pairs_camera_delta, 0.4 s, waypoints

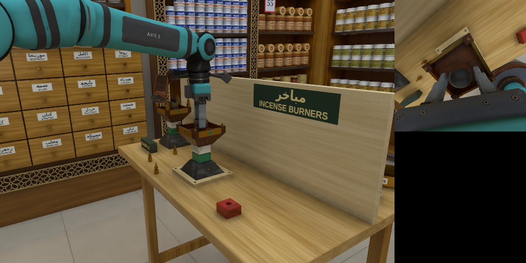R 9 -32 907, 3 96 27, 18 26 -95, 56. Camera 395, -3 -96 -27

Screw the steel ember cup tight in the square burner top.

position x=+0 y=+0 z=+0 rotation rx=-0.2 ry=-4.4 rz=-1.2 grip=-40
